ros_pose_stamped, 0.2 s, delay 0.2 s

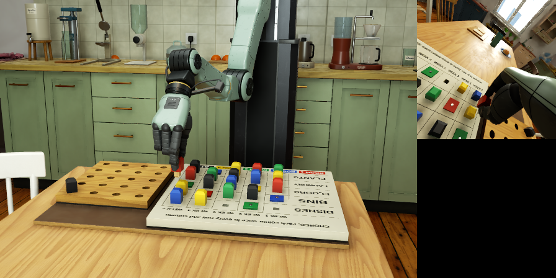R 706 -98 121, 1 0 -100, 100 -1 1, 9, tips 19 37 148, 21 76 150, 8 54 76, -13 52 67. Camera 1775 248 463, -94 -23 -25, -24 97 1
pose: {position: {x: 0.7058, y: -0.0976, z: 0.1210}, orientation: {x: 0.711, y: 0.703, z: 0.005, w: 0.005}}
gripper: {position: 0.0088}
thumb: {thumb_x: 0.0194, thumb_y: 0.0368, thumb_z: 0.1481}
index: {index_x: 0.0208, index_y: 0.0756, index_z: 0.1498}
middle: {middle_x: 0.0083, middle_y: 0.0537, middle_z: 0.0761}
ring: {ring_x: -0.0133, ring_y: 0.0520, ring_z: 0.0670}

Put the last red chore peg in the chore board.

pose: {position: {x: 0.7305, y: -0.0058, z: 0.1193}, orientation: {x: 0.691, y: 0.723, z: 0.006, w: 0.007}}
gripper: {position: 0.0000}
thumb: {thumb_x: 0.0205, thumb_y: 0.0505, thumb_z: 0.1444}
index: {index_x: 0.0227, index_y: 0.0620, index_z: 0.1459}
middle: {middle_x: 0.0083, middle_y: 0.0537, middle_z: 0.0760}
ring: {ring_x: -0.0133, ring_y: 0.0520, ring_z: 0.0669}
